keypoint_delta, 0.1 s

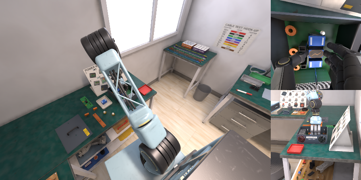R -152 818 756, 7 99 8, 69 -11 72, 47, tips 0 -36 176, 30 44 178, 0 34 180, -30 44 178. Camera 862, 0 73 69, 100 0 0

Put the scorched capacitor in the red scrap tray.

R500500500511499511488502488t500508500i500500500m500491499
